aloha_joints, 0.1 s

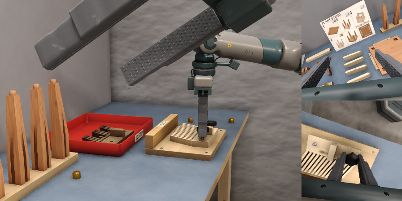R joints 89 39 -79 87 -91 100 -154, 673 -258 62, 0 0 -100, -38 92 0, 32. L joints 8 87 50 137 -98 101 35, 436 508 351, 81 20 -55, 8 -97 -24, 128. Torso joints 565. Base. Camera 185 825 397, 51 -83 -20, -85 -52 0
[0.147, 1.526, 0.865, 2.388, -1.713, 1.760, 0.607, 1.00, 1.559, 0.681, -1.384, 1.523, -1.591, 1.744, -2.693, 0.25, 0.565, 0.000, 0.000, 0.000]

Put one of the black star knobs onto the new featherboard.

[0.147, 1.526, 0.865, 2.389, -1.714, 1.760, 0.607, 1.00, 1.554, 0.681, -1.385, 1.524, -1.596, 1.738, -2.693, 0.00, 0.565, 0.000, 0.000, 0.000]
